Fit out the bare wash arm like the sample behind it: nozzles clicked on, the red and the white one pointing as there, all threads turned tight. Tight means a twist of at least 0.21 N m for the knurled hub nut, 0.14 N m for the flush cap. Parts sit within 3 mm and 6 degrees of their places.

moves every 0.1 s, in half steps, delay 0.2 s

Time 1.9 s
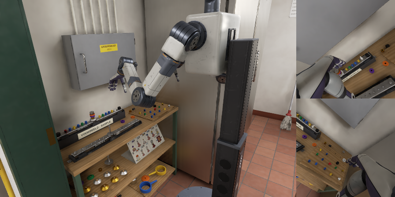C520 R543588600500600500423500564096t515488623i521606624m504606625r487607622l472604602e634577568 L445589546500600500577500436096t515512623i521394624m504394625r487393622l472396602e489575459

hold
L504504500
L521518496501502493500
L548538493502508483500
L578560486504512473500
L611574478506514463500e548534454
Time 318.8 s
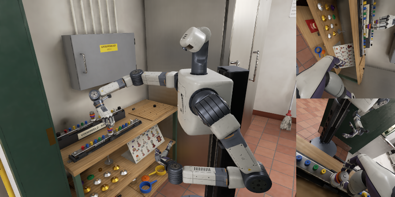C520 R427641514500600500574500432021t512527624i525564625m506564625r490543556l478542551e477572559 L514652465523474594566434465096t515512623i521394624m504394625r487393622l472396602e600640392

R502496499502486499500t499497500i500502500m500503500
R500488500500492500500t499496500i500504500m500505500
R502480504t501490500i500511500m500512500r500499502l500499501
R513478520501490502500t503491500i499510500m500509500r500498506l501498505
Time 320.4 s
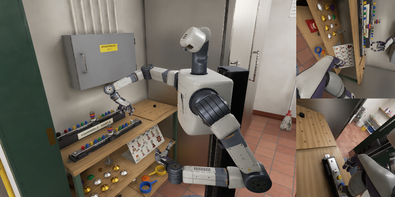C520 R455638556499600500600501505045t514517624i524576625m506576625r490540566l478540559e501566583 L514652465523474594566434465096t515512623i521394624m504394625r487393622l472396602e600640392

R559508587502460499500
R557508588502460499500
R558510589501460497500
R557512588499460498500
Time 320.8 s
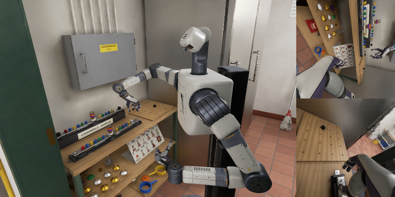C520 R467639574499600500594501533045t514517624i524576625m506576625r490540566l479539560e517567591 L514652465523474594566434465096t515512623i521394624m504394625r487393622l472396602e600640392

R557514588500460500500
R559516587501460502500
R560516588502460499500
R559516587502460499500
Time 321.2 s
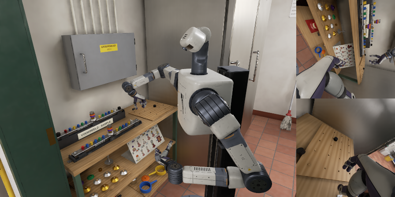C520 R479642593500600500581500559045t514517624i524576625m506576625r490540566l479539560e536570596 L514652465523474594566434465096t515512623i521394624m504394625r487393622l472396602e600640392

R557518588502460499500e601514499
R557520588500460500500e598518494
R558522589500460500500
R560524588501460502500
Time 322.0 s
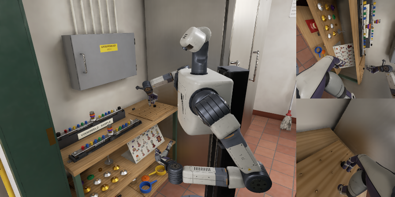C520 R503650629500600500536500593045t514517624i524576625m506576625r490540566l479539560e572573593 L514652465523474594566434465096t515512623i521394624m504394625r487393622l472396602e600640392

R524512537503484501500
R512506519501492502500
hold
R498500501500500500500
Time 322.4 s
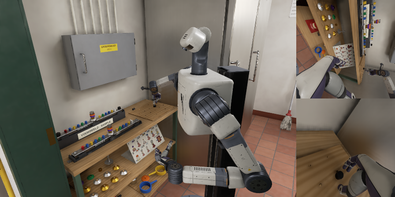C520 R509653639500600500522500598045t514517624i524576625m506576625r490540566l479539560e578573591 L514652465523474594566434466096t515512623i521394624m504394625r487393622l472396602e600640392

hold
hold
R494504501t501505500i500496500m501495500
R488508504500498500500
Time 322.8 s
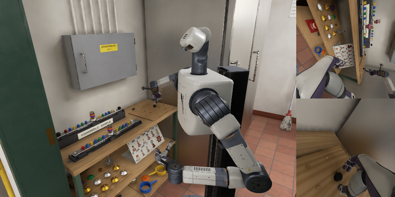C520 R509653639500600500522500598045t514517624i524576625m506576625r490540566l479539560e578573591 L514652465523474594566434465096t515512623i521394624m504394625r487393622l472396602e600640392

R489518506t501505500i500496500m500495500
R497524504t500504500i500496500m500495500
R500524500t500504500i500496500m500495500
R500518500i500496500m500495500
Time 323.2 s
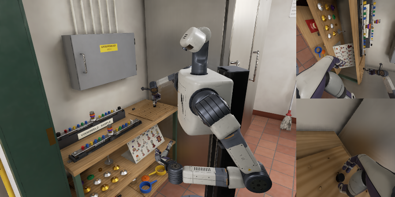C520 R507656640500600500521500598035t515522624i524572625m506571625r490540566l479539560e575573592 L514652465523474594566434465096t515512623i521394624m504394625r487393622l472396602e600640392

R500512500t500504500i500496500m500495500
R500506500t500504500i500496500m500495500
Rt500504500i500496500m500495500
Rt500499500i500496500m499500500
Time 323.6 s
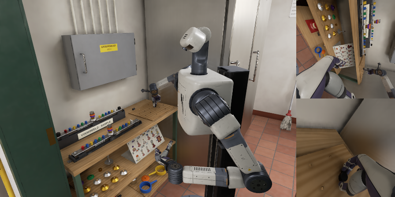C520 R507659640500600500521500598025t515526624i524567625m506565625r490540566l479539560e573573593 L514652465523474594566434465096t515512623i521394624m504394625r487393622l472396602e600640392

Ri500496501m500501500
Rt500502499i499500500m500498499
Rt500509498i499498499m500495498r500500499l500500499
Rt500510498m500494498r500500497l500500498
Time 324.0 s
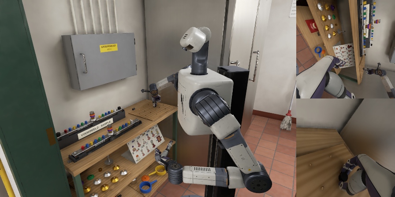C520 R507659640500600500521500598023t515525624i524563626m506564626r490540566l479539560e573573593 L514652465523474594566434465096t515512623i521394624m504394625r487393622l472396602e600640392

Ri500497498l500500497
Rt500509498i500496499m500494498r500500497
Rt500510498m500493498r500500497l501501498
Rr500500497l501501498
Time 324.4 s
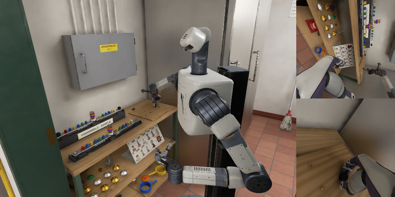C520 R507659640500600500521500598020t515528624i524563625m506563625r490540564l479539557e573573593 L514652465523474594566434465096t515512623i521394624m504394625r487393622l472396602e600640392

Rr500500497l501501498
hold
Ri499497499r500501497l500500498
hold
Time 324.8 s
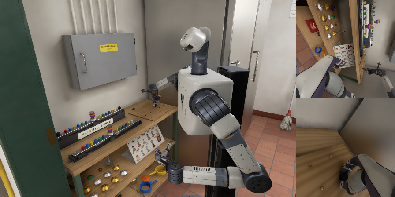C520 R507659640500600500521500598019t516528624i524562625m507563626r490540560l479540554e573573593 L514652465523474594566434465096t515512623i521394624m504394625r487393622l472396602e600640392

Rm499493497r500501498l500500498
hold
R500490500r499501498l500501499
R499478498500498500500
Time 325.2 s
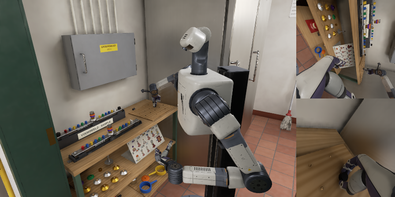C520 R507659640500600500521500598019t516528624i523562625m506563625r490541558l479540552e573573593 L514652465523474594566434465096t515512623i521394624m504394625r487393622l472396602e600640392

R494470489500494500500e517504493
R489468474500486500500r500502499l500501499
R475470452500476500500
R466474434500466500500
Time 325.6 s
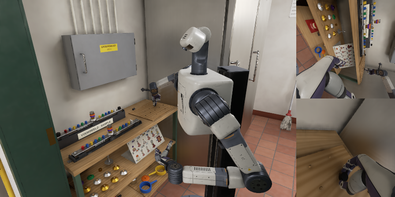C520 R507654638500600500518500598019t516528624i523562625m506562625r490542556l478541551e576573592 L514652465523474594566434465096t515512623i521394624m504394625r487393622l472396602e600639392

R460478424498460501500e515496494
R460484424500460500500e512496496
R460486424500460500500t499511497e504500498
R460486424500460500500e500494500
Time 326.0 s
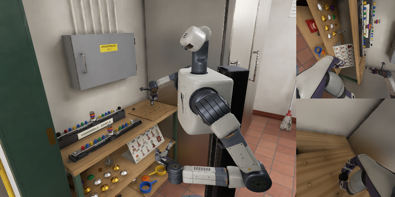C520 R500649625500600500493500600019t516528624i523562625m506562625r490543556l478542551e579572591 L514653465523474594566434465096t515512623i521394624m504394625r487393622l472396602e600640392

R460488424498460501500e498494501
R460488424498460501500i500498499e495494503
R459490422498460501500e488500504
R459492422500460500500
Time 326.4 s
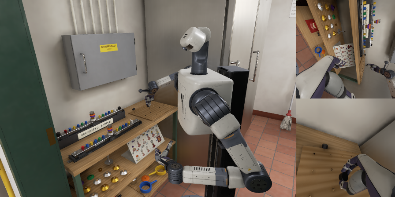C520 R491646607500600500462500593019t515528624i524562625m506563625r490543556l478542551e579571591 L514652465523474594566434465096t515512623i521394624m504394625r487393622l472396602e600640392

R460496424500460500500
R460498424500460500500
R460500424498460501500e471500509
R459502422498460501500e467504510
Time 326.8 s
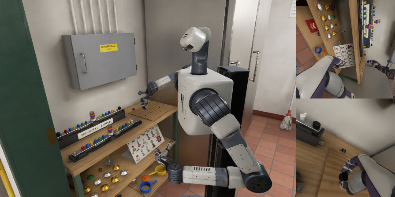C520 R483645593500600501440499580019t515528624i524563625m506563625r490543556l478542551e574570593 L514652465523474594566434465096t515512623i521394624m504394625r487393622l472396602e600640392

R460504424500460500500e461502511
R460504424500460500500e455498512
R463506429500462500500e451498510
R467508432500466500500e453502509
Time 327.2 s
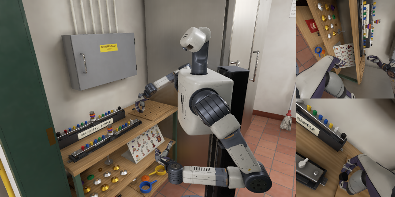C520 R475645577500600501420499560019t515528624i524563625m506563625r490543556l478542551e566570595 L514652465523474594566434465096t515512623i521394624m504394625r487393622l472396602e600640392

R473506449498474501500
R482504466498482501500
R492504484
hold
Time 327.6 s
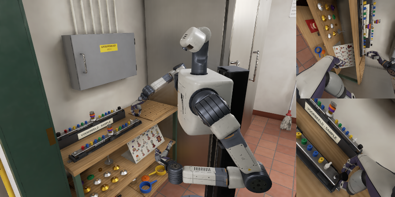C520 R468647564500600500408500540019t515528624i524563625m506563625r490543556l478542551e558570596 L514652465523474594566434465096t515512623i521394624m504394625r487393622l472396602e600640392

R500500500500500500500
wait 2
R500502500
R501506502
R503510501
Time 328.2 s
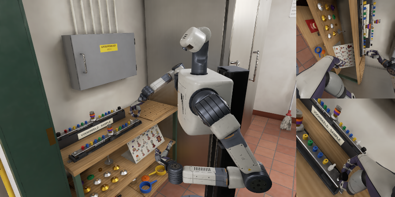C520 R468647563500600500408500539019t515528624i524563625m506563625r490543556l478542551e557570596 L514652465523474594566434465096t515512623i521394624m504394625r487393622l472396602e600640392

R503512501
R500512500
R500512500
R500510500
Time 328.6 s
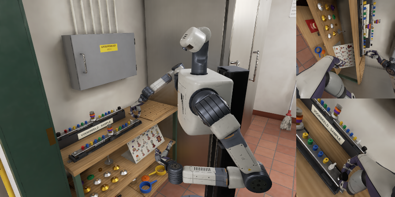C520 R468649564500600500408500539019t515528624i524563625m506563625r490543556l478542551e556570597 L514652465523474594566434465096t515512623i521394624m504394625r487393622l472396602e600640392

R500508500
R500508500
R500508500
R500508500
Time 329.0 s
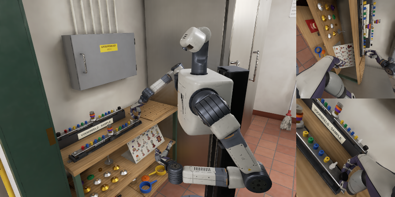C520 R468651563500600500408500539019t515528624i524563625m506563625r490543556l478542551e555570597 L514652465523474594566434465096t515512623i521394624m504394625r487393622l472396602e600640392

R500506500
Ri500498500m500492496
Rm500492497
hold
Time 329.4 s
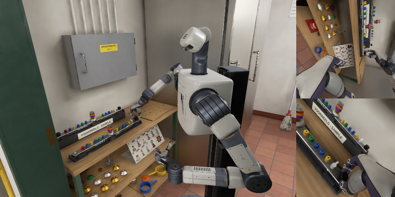C520 R468652563500600500408500539019t515528624i524563625m506563625r490543556l478542551e555570597 L514652465523474594566434465096t515512623i521394624m504394625r487393622l472396602e600640392

hold
R501500502500506500500t500514496i499496499m499491496
R499500503500518500500t500515496i499495499m499490496
R498500501499554498500t500516495m499489495
R499500503499590498500
R500502500500610500500t500514496i499497499m500491496
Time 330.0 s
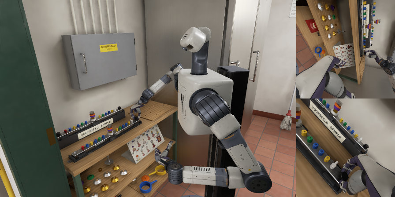C520 R468652563500600500412500548019t515529624i524562625m506562625r490543556l478542551e550571597 L514652465523474594566434465096t515512623i521394624m504394625r487393622l472396602e600640392

R500500500502616499500t500512497i499498499m500492497
R501500502502618499500t500514496i499497499m500491496e374502475
R501500502502616499500t500516496i499496499m500490496
R501500502500616500500t500516495i499495499
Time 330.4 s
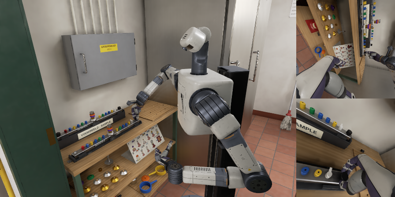C520 R468653563499600499480500598019t515529624i524563625m506562625r490543556l478542551e526572594 L514652465523474594566434465096t515512623i521394624m504394625r487393622l472396602e600640392

R500500500499616498500t500517495
R500500500499618498500t501517495e450506479
R500500500499618498500
R500500500500616500500
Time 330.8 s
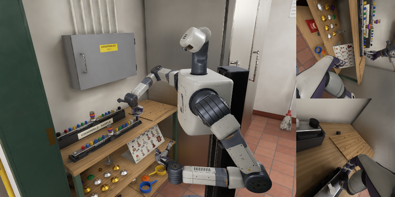C520 R468653563500600500550500587019t514529624i523562625m506563625r490543556l478542551e512573589 L514652465523474594566434465096t515512623i521394624m504394625r487393622l472396602e600640392

R500500500500614500500e497500499
R500500500498614501500
R500500500498616501500
R500500500500616500500
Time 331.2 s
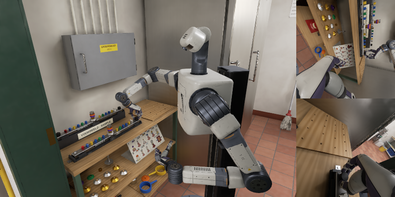C520 R468653563500600500598500521018t514529624i523562625m506563625r490543556l478542551e510573588 L514652465523474594566434466096t515512623i521394624m504394625r487393622l472396602e600640392

R500500500500616500500t501514496i500497499
R500500500501616502500t501513496m500490496
R500500500499616503500t501511497i500498499m500491497
R500500500498614501500t501513496i499497499m500490496
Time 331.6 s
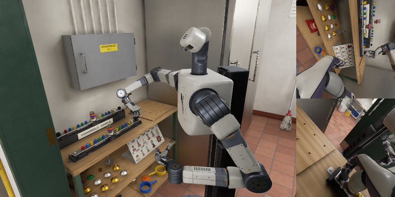C520 R468653563500600500581500442019t515529624i524563625m506563625r490543556l478542551e519574592 L514652465523474594566434465096t515512623i521394624m504394625r487393622l472396602e600640392

R501500502498614501500t501515496i499496499
R501500502500614500500t501516495i499495498m499489495
R500500500501608502500
R500500500501570502500m499488495
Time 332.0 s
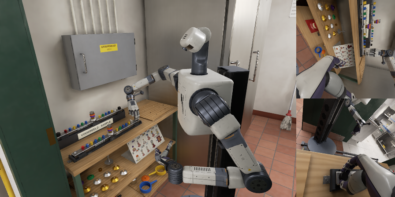C520 R468653563500600500513500401019t515529624i524563625m507563625r490543556l478542551e536571596 L514652465523474594566434465096t515512623i521394624m504394625r487393622l472396602e600640392

Ri499495499
R500500500500504500500
hold
Rt499510497i499497499m500491496
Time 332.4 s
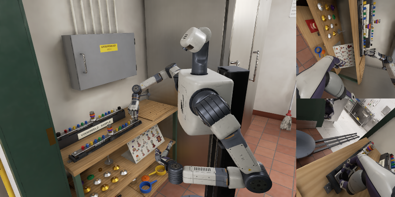C520 R468653564500600500472500404018t515529624i524563625m506563625r490543556l478542551e544570597 L514652465523474594566434465096t515512623i521394624m504394625r487393622l472396602e600640392

R500500500500496500500t500505499i500499500m500495499
R500500500500490500500t500501500i501500500m500499500
R500500500500466500500t500498500i500502500m500502500
R502500499500426500500t500498500i500503500m500503500
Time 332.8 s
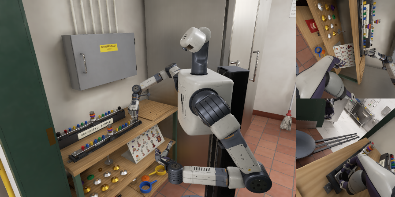C520 R468653563500600500474500403020t516528624i524564625m506563626r490543556l478542551e543570597 L514652465523474594566434465096t515512623i521394624m504394625r487393622l472396602e600640392

R500502500500396500500
R500502500500384500500e404512485
R500500500502384499500i500501500m500502500
R498496501502384499500r500498504l500498503
